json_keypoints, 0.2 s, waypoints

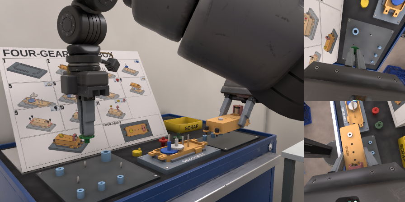R 495 32 69, -22 53 -82, 92 39 0, 53. L 447 425 91, 0 0 -100, -92 -39 0, 7. Camera -103 466 229, 94 -32 -15, -32 -95 0
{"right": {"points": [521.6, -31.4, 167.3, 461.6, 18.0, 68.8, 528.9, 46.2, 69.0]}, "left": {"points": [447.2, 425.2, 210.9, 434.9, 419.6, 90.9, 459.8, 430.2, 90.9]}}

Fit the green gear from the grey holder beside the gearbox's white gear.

{"right": {"points": [521.5, -31.7, 167.4, 465.6, 19.4, 68.9, 524.9, 44.2, 69.1]}, "left": {"points": [448.6, 386.8, 224.6, 439.4, 382.7, 104.6, 457.8, 390.5, 104.6]}}
